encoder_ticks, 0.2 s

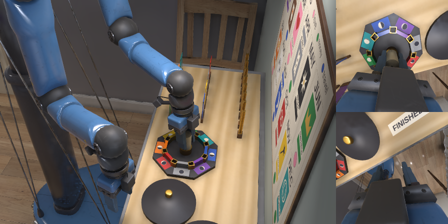R joints 40 -7 118 0 -111 -21, 309 -410 115, 0 0 -100, -34 -94 0, 54. L joints -45 21 75 -2 -88 15, 449 -141 73, 12 -7 -99, -50 -86 0, 32. Torso joints 840. Base. Camera 544 -963 989, -13 71 -69, 98 18 0
2507,1965,3394,2049,786,1813,54,1537,2284,2903,2024,1046,2214,32,840,0,0,2048

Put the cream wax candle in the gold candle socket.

2507,1966,3394,2048,785,1813,54,1538,2283,2900,2024,1049,2214,48,840,0,0,2048
